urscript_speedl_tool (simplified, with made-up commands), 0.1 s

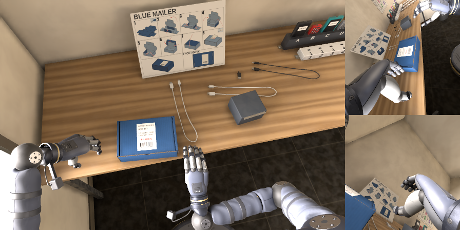R 49 830 255, -10 26 96, -11 -96 25, 61, tips 15 9 125, 21 85 125, 4 85 125, -12 85 122, -27 88 109. L -298 804 239, -1 100 -1, -76 -1 -65, 61, tips 15 -9 125, 21 -85 126, 4 -85 125, -13 -86 122, -27 -86 110. Base. Camera 1777, -1 89 45, 100 1 0

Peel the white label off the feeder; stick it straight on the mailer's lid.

right: speedl(in_tool([-0.063, 0.031, -0.030, 0.00, 0.00, 0.00]), a=5)
right: rq_move(88)
right: set_thumb([0.000, 0.000, 0.000])
right: set_index([0.000, 0.000, 0.000])
right: set_middle([0.000, 0.000, 0.000])
right: set_ring([0.000, 0.000, 0.000])
right: set_little([0.000, 0.000, 0.000])
left: speedl(in_tool([0.020, 0.026, -0.030, 0.00, 0.00, 0.00]), a=5)
left: rq_move(90)
left: set_thumb([0.000, 0.000, 0.000])
left: set_index([0.000, 0.000, 0.000])
left: set_middle([0.000, 0.000, 0.000])
left: set_ring([0.000, 0.000, 0.000])
left: set_little([0.000, 0.000, 0.000])
set_base([0.000, 0.000, 0.00])
